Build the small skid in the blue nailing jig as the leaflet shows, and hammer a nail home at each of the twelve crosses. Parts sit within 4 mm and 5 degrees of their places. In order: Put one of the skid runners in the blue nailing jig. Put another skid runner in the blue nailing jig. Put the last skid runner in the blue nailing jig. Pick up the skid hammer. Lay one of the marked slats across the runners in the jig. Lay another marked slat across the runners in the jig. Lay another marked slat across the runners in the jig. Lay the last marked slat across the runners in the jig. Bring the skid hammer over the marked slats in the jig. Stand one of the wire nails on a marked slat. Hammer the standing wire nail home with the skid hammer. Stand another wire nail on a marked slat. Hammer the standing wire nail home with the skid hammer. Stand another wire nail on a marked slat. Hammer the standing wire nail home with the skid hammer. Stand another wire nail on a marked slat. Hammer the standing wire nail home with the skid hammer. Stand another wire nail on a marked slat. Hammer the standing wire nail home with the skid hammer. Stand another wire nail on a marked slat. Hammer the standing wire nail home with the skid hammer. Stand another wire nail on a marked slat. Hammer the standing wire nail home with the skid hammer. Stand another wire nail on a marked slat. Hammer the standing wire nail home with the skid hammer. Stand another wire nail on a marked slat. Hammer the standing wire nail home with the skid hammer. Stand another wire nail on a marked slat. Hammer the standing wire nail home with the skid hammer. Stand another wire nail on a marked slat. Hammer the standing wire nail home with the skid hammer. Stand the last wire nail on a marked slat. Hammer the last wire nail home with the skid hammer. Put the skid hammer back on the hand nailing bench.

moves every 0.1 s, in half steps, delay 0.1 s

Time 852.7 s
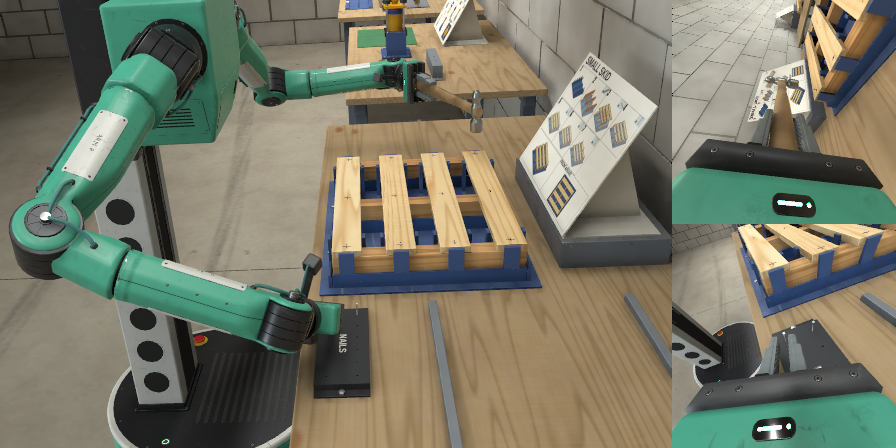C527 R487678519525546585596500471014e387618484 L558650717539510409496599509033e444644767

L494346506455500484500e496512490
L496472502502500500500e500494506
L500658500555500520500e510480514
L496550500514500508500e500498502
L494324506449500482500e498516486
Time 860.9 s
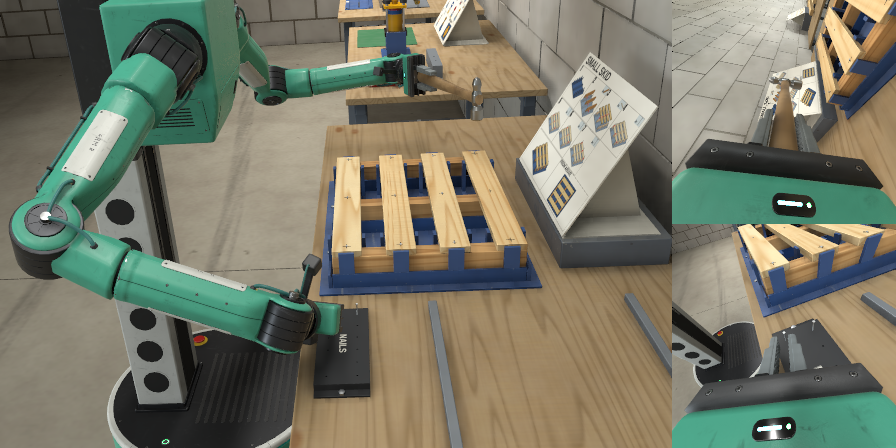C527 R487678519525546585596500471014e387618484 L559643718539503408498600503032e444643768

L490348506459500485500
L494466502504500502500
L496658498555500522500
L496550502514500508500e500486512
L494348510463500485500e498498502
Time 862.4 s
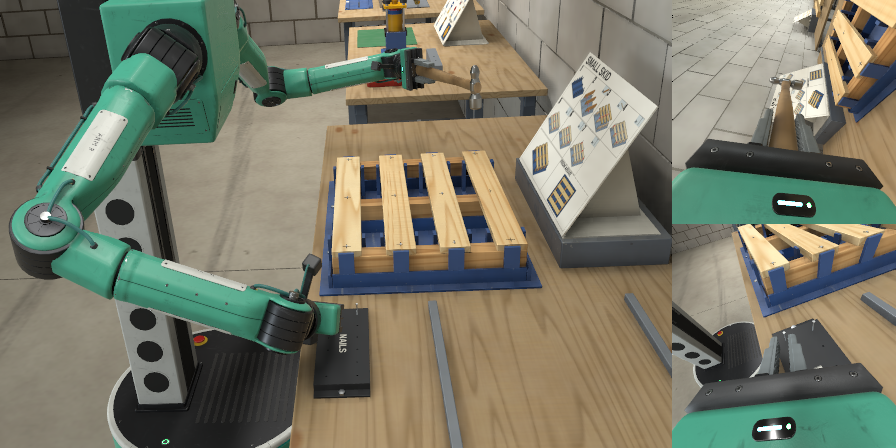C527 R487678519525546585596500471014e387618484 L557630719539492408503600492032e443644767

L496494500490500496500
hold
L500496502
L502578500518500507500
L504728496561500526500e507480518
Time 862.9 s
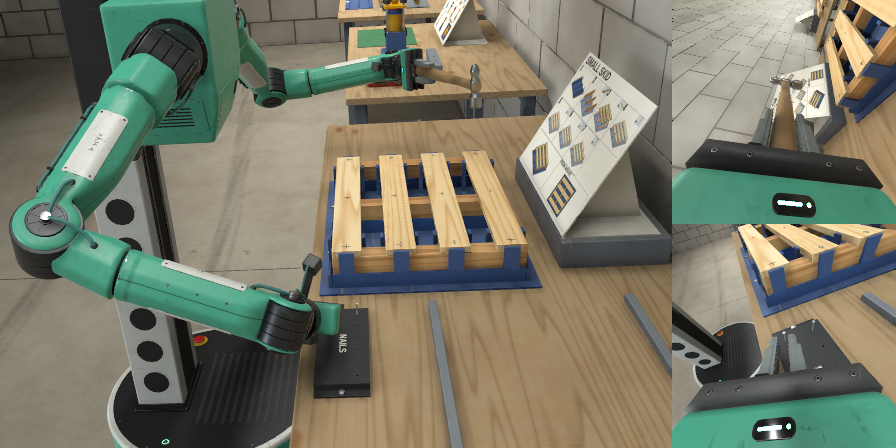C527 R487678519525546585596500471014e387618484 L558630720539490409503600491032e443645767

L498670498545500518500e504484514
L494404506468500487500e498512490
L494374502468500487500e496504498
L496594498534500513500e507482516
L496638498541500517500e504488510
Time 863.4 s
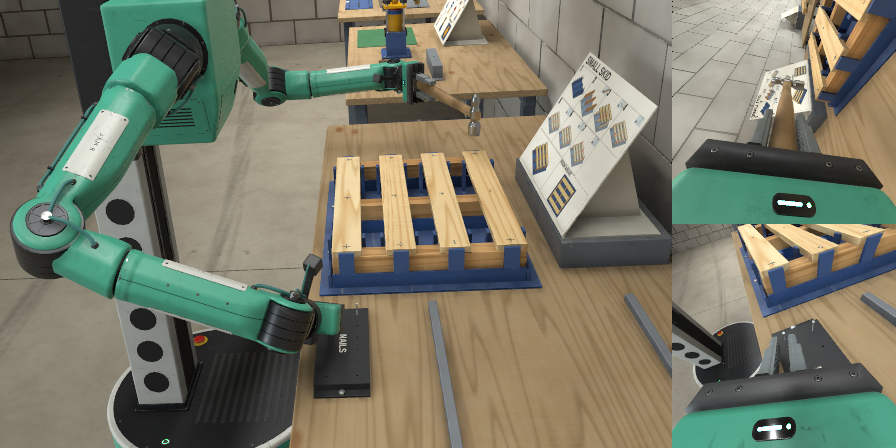C527 R487678519525546585596500471014e387618484 L558641720539499408500600499032e443644768

L496406508472500489500e498508492
L496376506468500487500e494502498
L496594500534500513500e504482514
L494638498541500517500e504490508
L496404508472500487500e498510492
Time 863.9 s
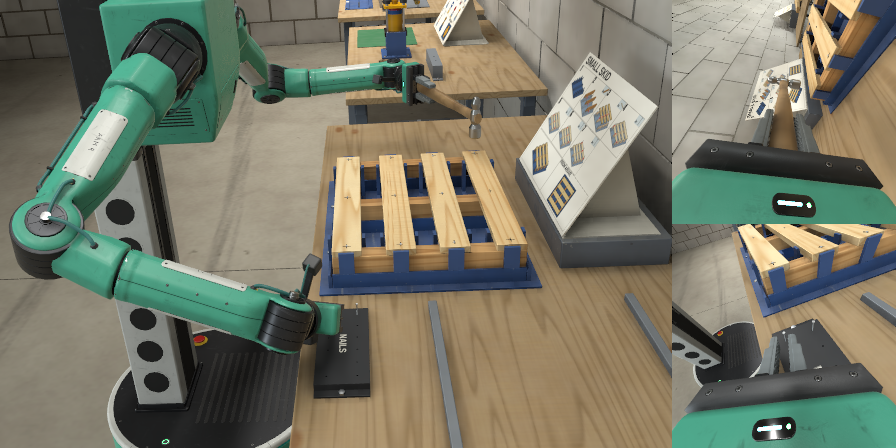C527 R487678519525546585596500471014e387618484 L558653719539513409495599512035e443642769

L494294508443500478500e498514490
L490360508465502485500e502506496
L492458504e504506494
Le502506494
Le502506492
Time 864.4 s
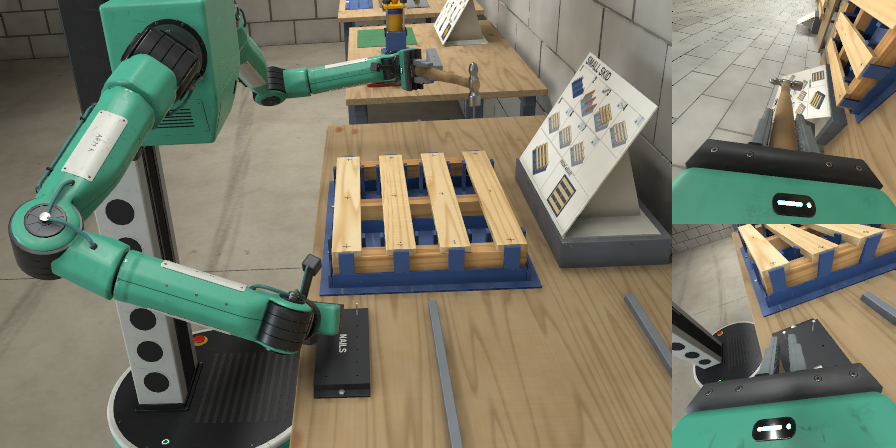C527 R487678519525546585596500471014e387619484 L557630720539489408504599490032e443644768

Le502508492
Le502508492
L498494498e502510490
L498494496e502510490
L502578492518498507500
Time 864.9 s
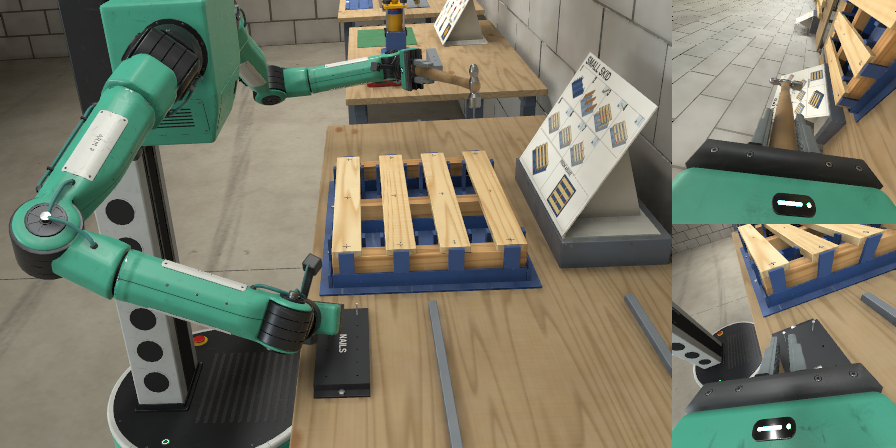C527 R487678519525546585596500471014e387618484 L557630721539490408503600491032e443644768

L504728490561498526500
L500670498545500518500
L494404504467502485500
L494374504468500487500
L496592500532500513500e505472524
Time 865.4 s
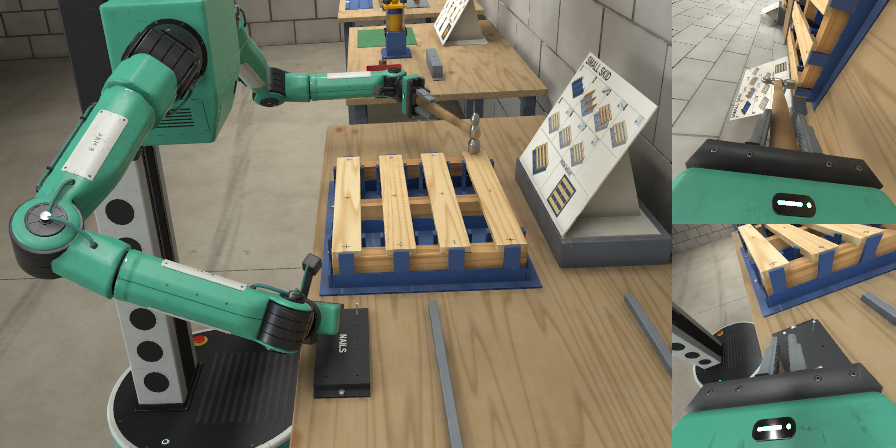C527 R487678519525546585596500471014e387619484 L558648719539504408498600503035e443645767

L498636500539500517500e505476520
L496406508472500489500e498504496
L496376506468500487500e494504498
L496596500534500513500e506482514
L496640498541500519500e504486510
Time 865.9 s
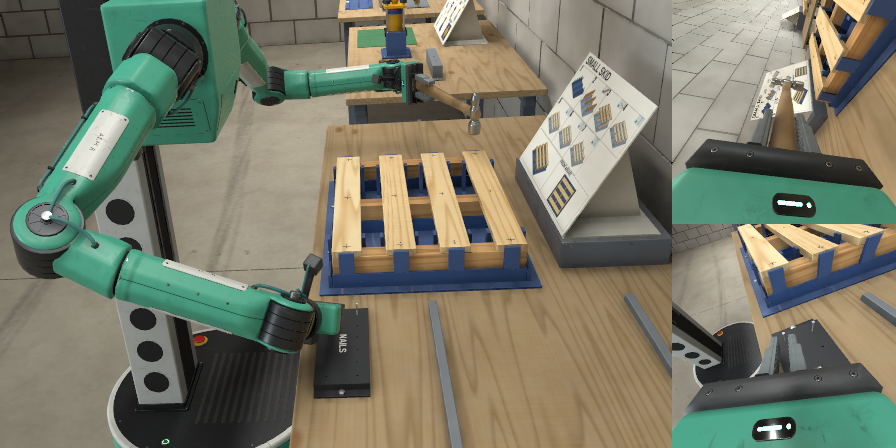C527 R487678519525546585596500471014e387618484 L557641720539498408501600498032e443643769

L496404506474500489500e498508494
L496378504470500487500e496504500
L498596500537500515500e506480514
L498640498543500519500e506486510
L496406506472500489500e498508494
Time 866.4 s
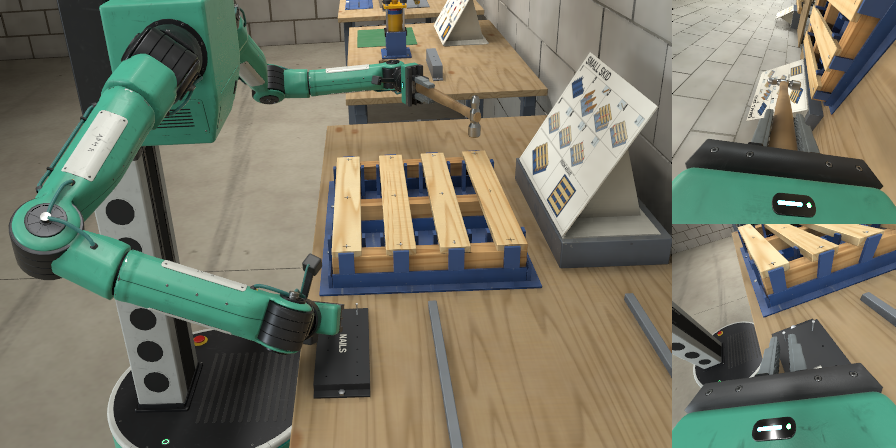C527 R487678519525546585596500471014e387618484 L557653719539512409495599511034e443642769

L494294506443500476500e496516488
L490360506465500483500e502504496
L492460502e502506494
L498498502e504506494
Le506504494
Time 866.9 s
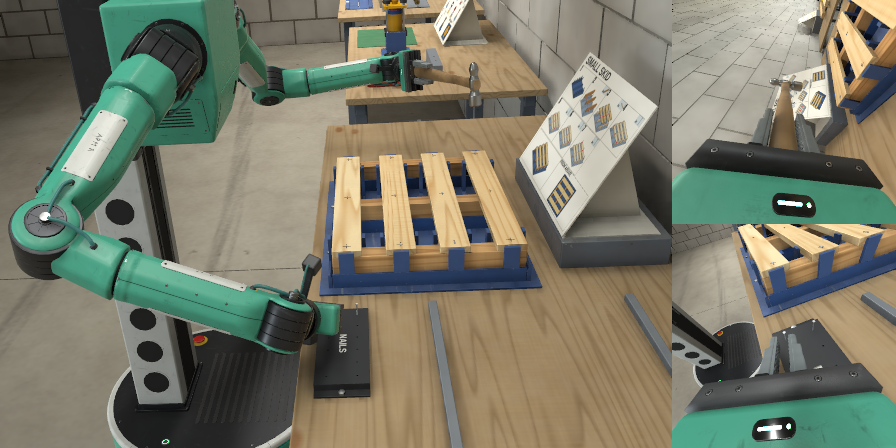C527 R487678519525546585596500471014e387618484 L556631720539488409504599489032e442644768

Le504506492
Le504508492
L500578496518500507500e502500500
L504728492563500526500e508486510
L498670498545500520500e504490506
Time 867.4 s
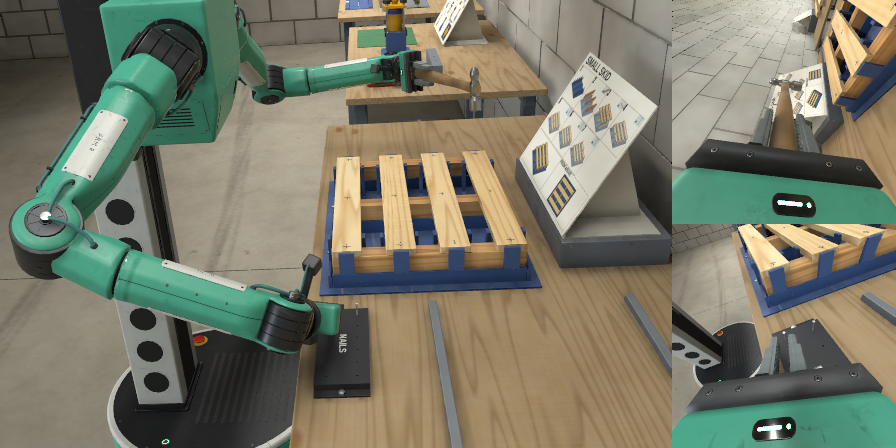C527 R487678519525546585596500471014e387618484 L557637720539496408501600497032e442643769

L494404504468500487500e496516488
L496374502470500487500e494504500
L496592498535500515500e507482516
L496638500545500520500e504488508
L496404506476500491500e496510492
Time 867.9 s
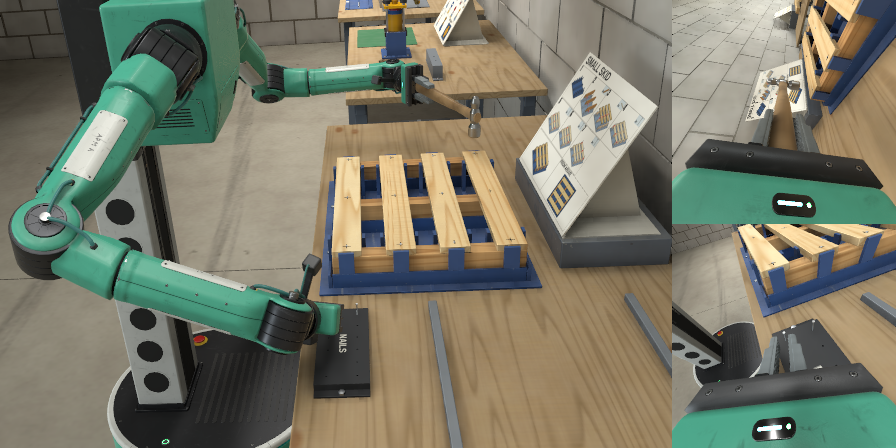C527 R487678518526546585596500471014e387618484 L557653719539512409495599511034e443642770

L496376504472500487500e494504498
L498596500536500513500e506482514
L498638498539500517500e506488508
L496408504472500489500e498510492
L496378504470500489500e494502500
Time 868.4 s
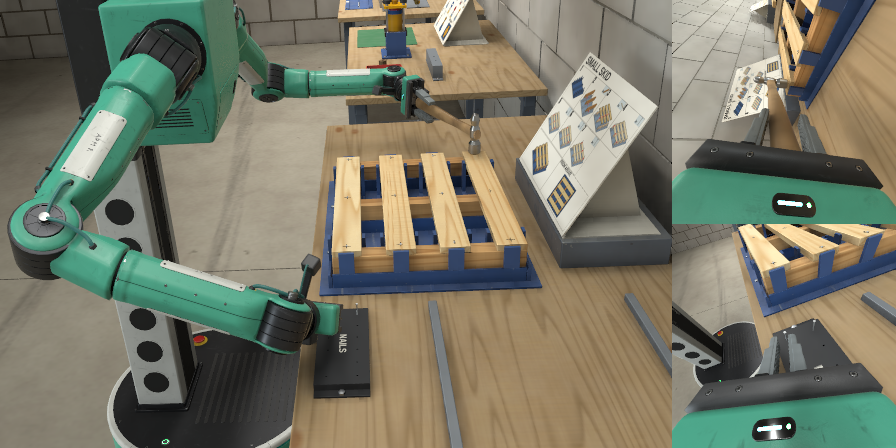C527 R487678519525546585596500471014e387618484 L557657719539516409494599515043e443643769

L498596500537500515500e509480516
L496640498541500517500e506486510
L496408504472500489500e496508494
L494296506445500478500e498514488
L490362506467502485500e502504496
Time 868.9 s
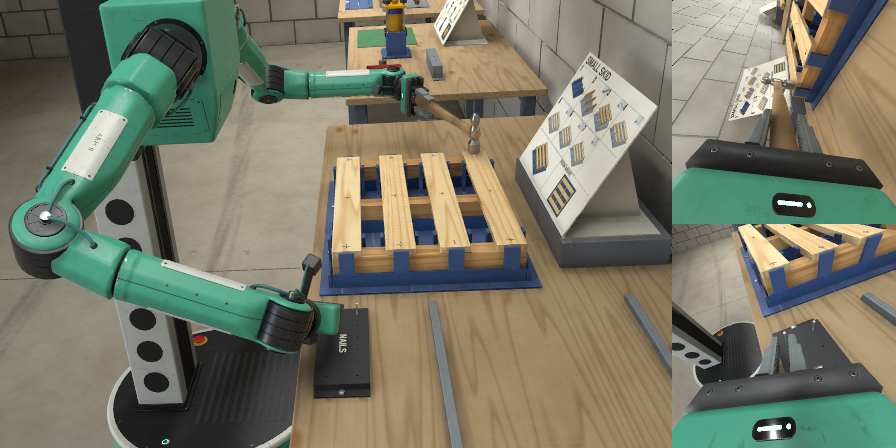C527 R487678519525546585596500471014e387618484 L557648719540505408497600504035e442643768

L492458502
hold
hold
L498496502494500496500
L496494500
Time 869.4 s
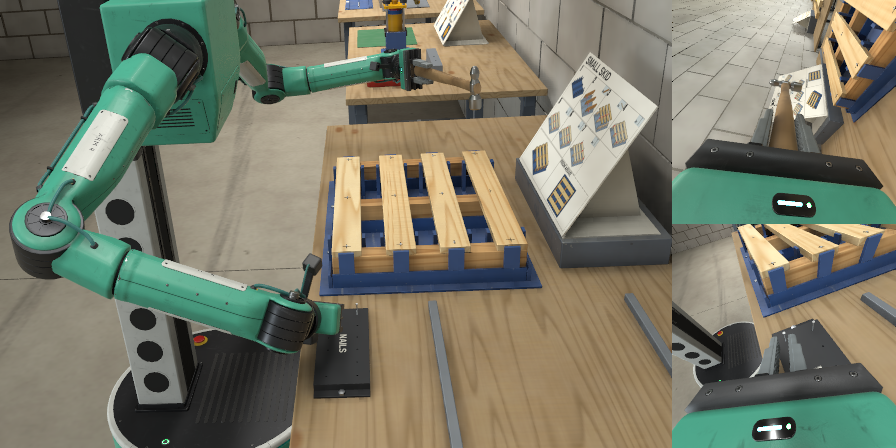C527 R487678519525546585596500471014e387618484 L556631720539492408502600493032e442643769

L494496498492498496500
L494520498500498500500
L500650494537500517500
L502742496563502528500e514480514
L498554500510500506500e502492506
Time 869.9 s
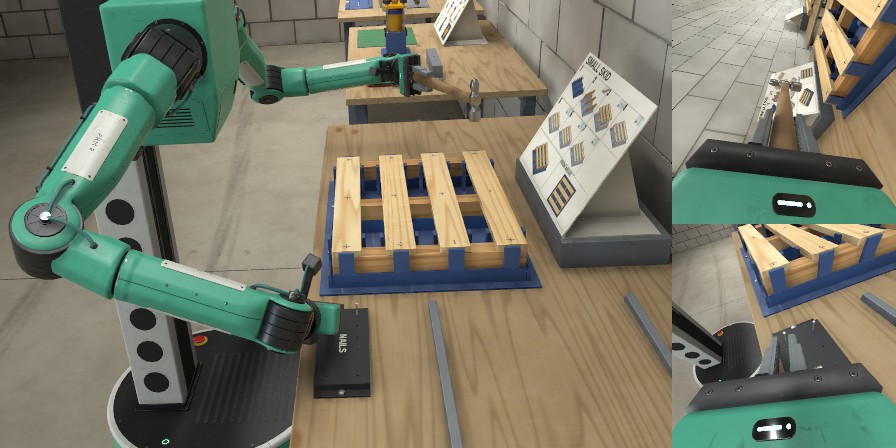C527 R487678519525546585596500471014e387618484 L556644719540504408498600504032e441643769

L492344504457500483500e490506498
L496462500502500500500e498484514
L500656498555500520500e513474518
L498550502514500508500e502494506
L494344508459500483500e494508496
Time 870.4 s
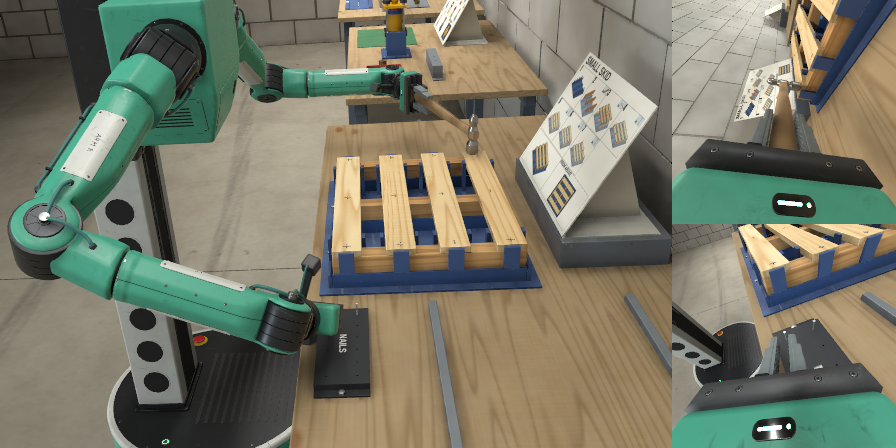C527 R487678519526546585596500471014e387618484 L556657719539514409495599513041e442642770

L496468502500500500500e498488510
L500654500551500520500e514478514
L498552500512500508500e502498502
L494320506451500480500e494514490
L490314506459500481500e496508494
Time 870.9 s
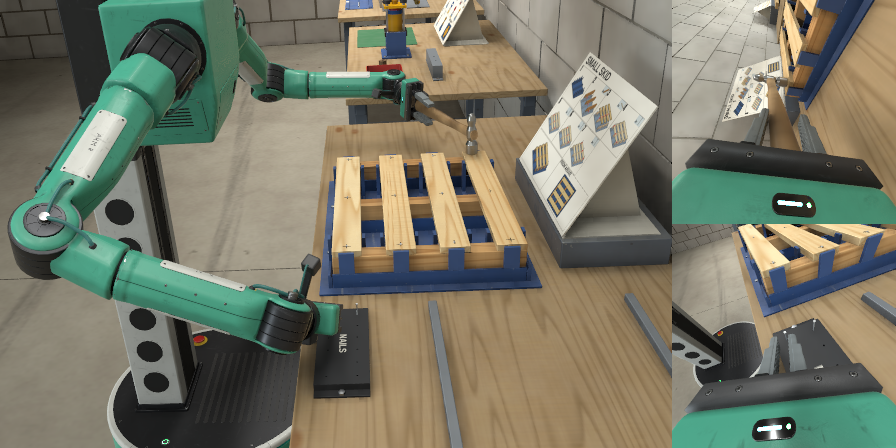C527 R487678519525546585596500471014e387618484 L556654719539510408496600509034e442643769

L490410504484500491500
hold
hold
L500496502
L498494500494500496500
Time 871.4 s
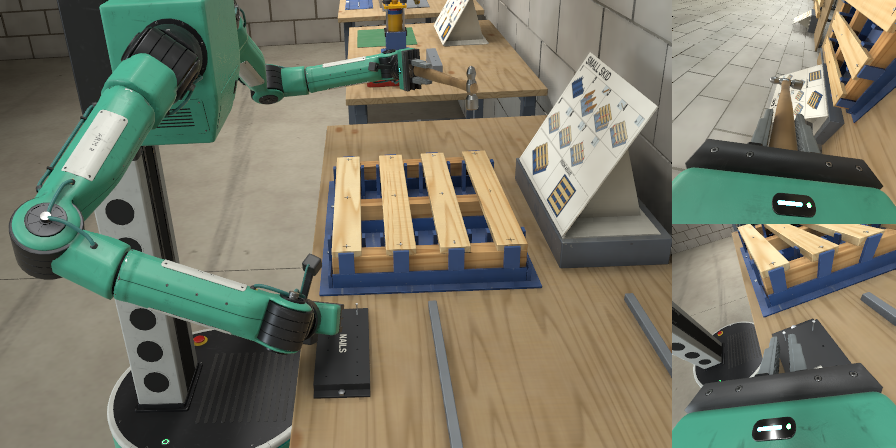C527 R487678519525546585596500471014e387618484 L555631720539491408503600492032e441643769

L500494502490500496500
L508496506
L514578504516500507500
L512728496563500526500e514480514
L500672498545500518500e506484514
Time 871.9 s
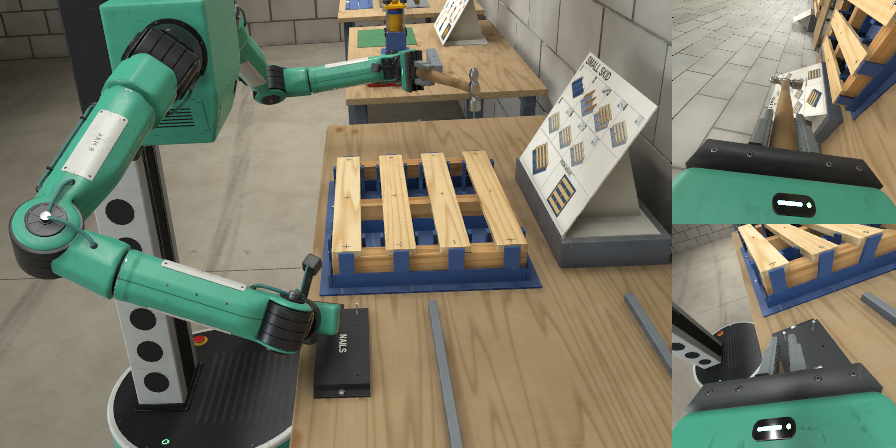C527 R487678519525546585596500471014e387618484 L558637721539497408501600497032e443643769

L492402504468500487500e494510492
L492374502470500489500e492502500
L496594498536500513500
L498640498541500517500
L496404504472500489500
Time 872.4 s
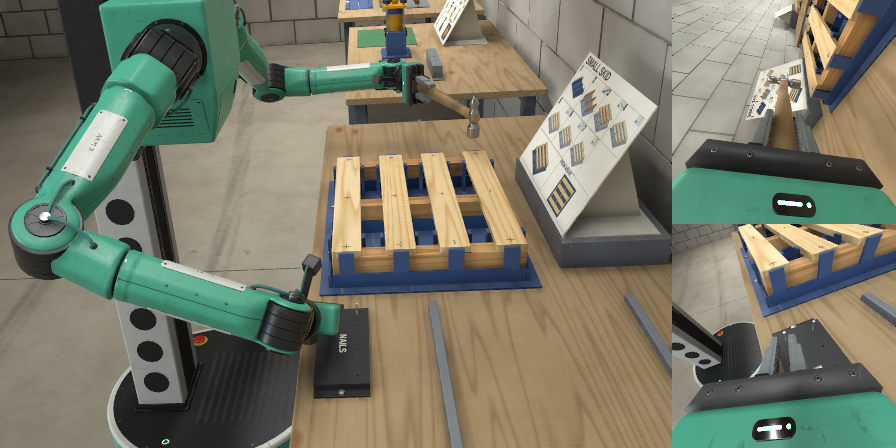C527 R487678518526546585596500471014e387618484 L558653720539513409495599512034e444642770

L494376504470500487500
L496596498541500515500e507474522
L496640498545500518500e507478516
L496406508474500489500e496504496
L494292506443500478500e494512490
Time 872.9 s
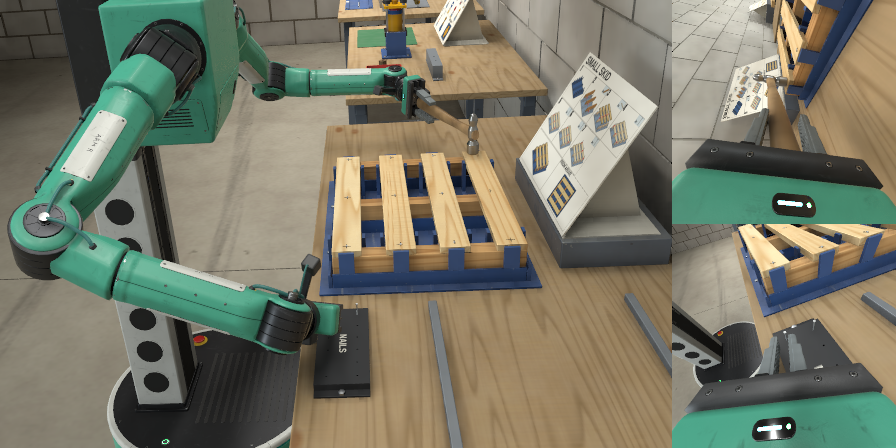C527 R487678519526546585596500471014e387618484 L557658720539518409494598516043e444642770

L490360506465500485500
L492458502
hold
hold
L498496502494500498500
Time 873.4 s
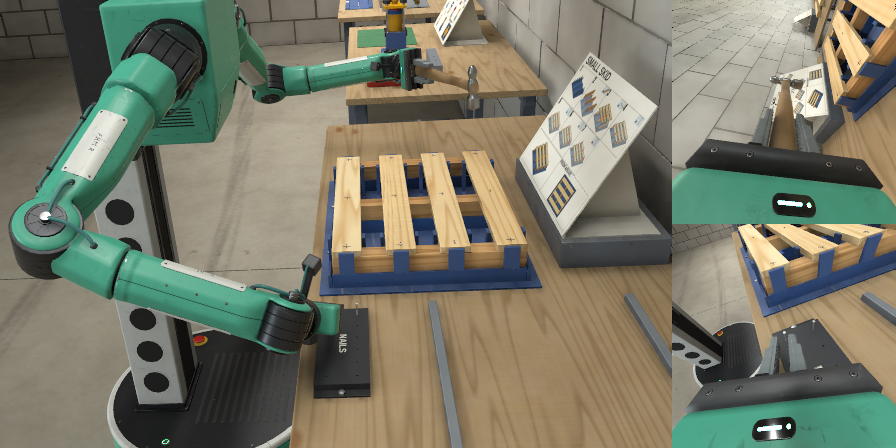C527 R487678519525546585596500471014e387618484 L557631721539492408503600492032e443642769

L494496498492500496500
L483502479
L472508455
L458512433496502498500
L449516420496502498500e462518493
